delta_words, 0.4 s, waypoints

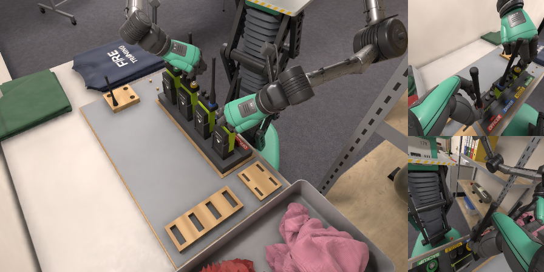R -37 525 666, 11 93 35, 98 -5 -18, 8, tips 15 34 125, 24 55 125, 7 59 125, -10 43 56, -22 42 51. L 82 551 499, 2 87 49, 95 -16 25, 26, tips 15 -26 125, 24 -68 125, 6 -67 125, -10 -40 64, -22 -39 57. Base. Camera 786, 0 79 62, 100 0 0

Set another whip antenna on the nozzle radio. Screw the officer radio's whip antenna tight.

R right 2 down 12 tipleft 1 close 8t501513496i499494498m500493497r500500500l500500500 L right 2 down 4 away 2 ccw 37 tipright 1 close 1t499500500i500500500m500501500r500500501l501500501 B500500500
